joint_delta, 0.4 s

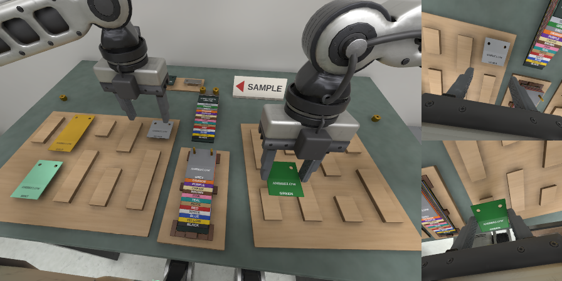R joints 111 36 -105 126 -66 81 -98, 281 -103 90, -20 -2 -98, 5 -100 1, 57. L joints 85 47 -75 115 92 -101 67, 391 176 95, -1 0 -100, 0 -100 0, 66. Torso joints 358. Base. Head 6 52. Camera 115 8 374, 62 7 -78, 11 -99 0

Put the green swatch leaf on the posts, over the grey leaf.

R479306524366517468573495 L499552510443489496390500 B500500500
